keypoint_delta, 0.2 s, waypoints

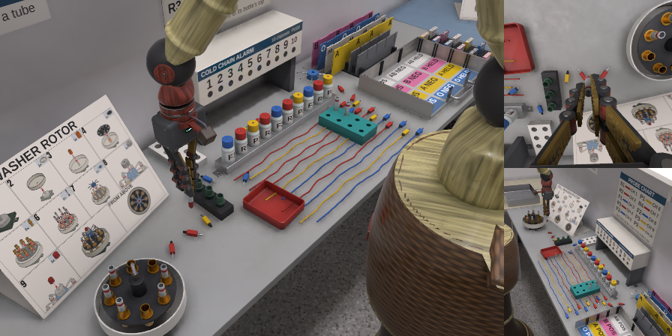R -134 664 724, 1 100 1, -68 2 -73, 9. Base. Camera 871, 0 65 76, 100 0 0

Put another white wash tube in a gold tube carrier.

R420510410494500494506500506 B500499500
